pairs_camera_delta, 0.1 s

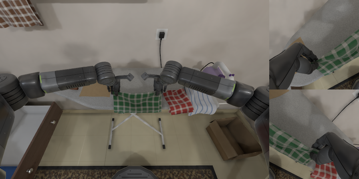R 125 19 671, 1 78 63, -4 -63 78, 0, tips 16 39 123, 21 54 125, 4 53 125, -13 52 121, -28 52 109. L -100 21 675, -1 77 63, -6 63 -77, 0, tips 15 -39 124, 22 -53 126, 4 -54 125, -12 -47 122, -28 -51 109. Base. Head 0 49. Camera 1484, 0 -66 -75

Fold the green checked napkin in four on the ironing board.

R: position x=+0 y=-8 z=+25 rotation rx=-2.6 ry=+0.0 rz=+0.0 thumb thumb_x=+0 thumb_y=+3 thumb_z=-1 index index_x=+0 index_y=-2 index_z=-1 middle middle_x=+0 middle_y=-1 middle_z=+0 ring ring_x=+1 ring_y=+0 ring_z=+0 little little_x=+0 little_y=+1 little_z=+0 | L: position x=+0 y=-8 z=+23 rotation rx=-3.1 ry=+0.0 rz=+0.0 grip=+1 thumb thumb_x=+1 thumb_y=-6 thumb_z=-2 index index_x=-2 index_y=+6 index_z=-2 middle middle_x=+1 middle_y=+2 middle_z=-1 ring ring_x=+0 ring_y=+0 ring_z=+0 little little_x=+0 little_y=-1 little_z=+1 | base forward=+0 left=+0 turn_left=+0.0 | head pan=+0.0 tilt=-0.1
